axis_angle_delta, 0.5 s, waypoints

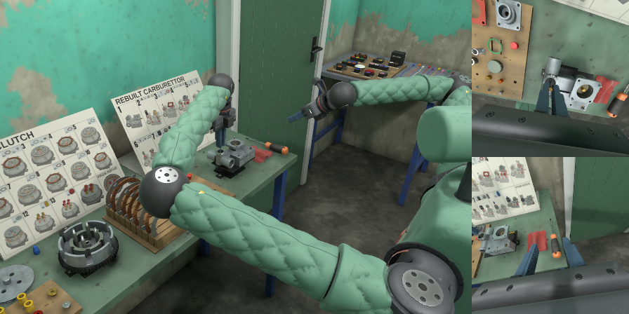R 666 -342 1016, 79 -1 -62, -1 -100 0, 48. L 805 -73 968, 0 0 -100, 0 -100 0, 7. Base. Camera 49 835 1626, 52 -68 -52, -79 -61 2

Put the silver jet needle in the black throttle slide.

right position: 0.0 0.0 0.0
left position: 0.0 0.0 -1.3; gripper: 0.0
base: 0.0 0.0 0.0
